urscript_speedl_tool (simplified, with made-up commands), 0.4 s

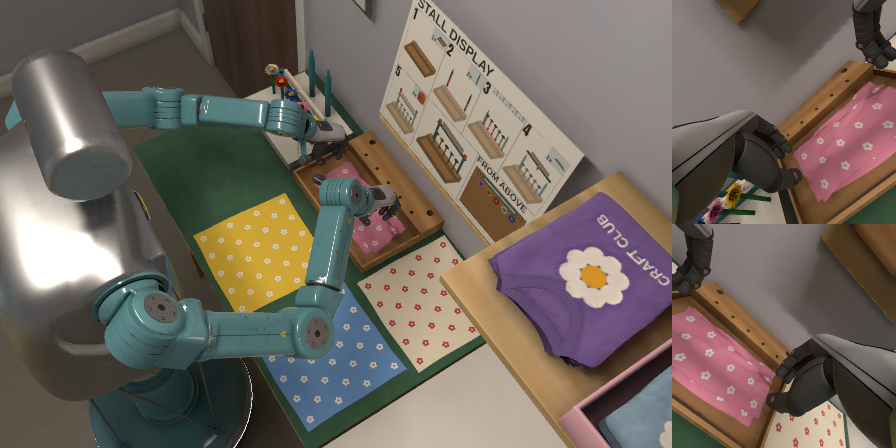R 109 1281 775, 0 100 0, 85 0 52, 26, tips 15 26 124, 21 68 125, 4 67 125. L 5 1282 941, 0 100 0, -85 1 -53, 26, tips 15 -26 124, 21 -67 126, 5 -68 125. Base. Camera 1399, 1 86 51, 100 -2 0

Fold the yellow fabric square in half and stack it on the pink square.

right: speedl(in_tool([0.001, -0.009, -0.001, 0.00, 0.00, 0.00]), a=5)
right: rq_move(180)
right: set_thumb([0.000, -0.006, -0.001])
right: set_index([0.000, 0.005, 0.000])
right: set_middle([0.000, 0.006, 0.000])
left: speedl(in_tool([-0.001, 0.009, -0.001, 0.00, 0.00, 0.00]), a=5)
left: rq_move(180)
left: set_thumb([0.000, 0.008, 0.000])
left: set_index([0.000, -0.006, 0.000])
left: set_middle([0.000, -0.006, 0.000])
set_base([0.000, 0.000, 0.000])
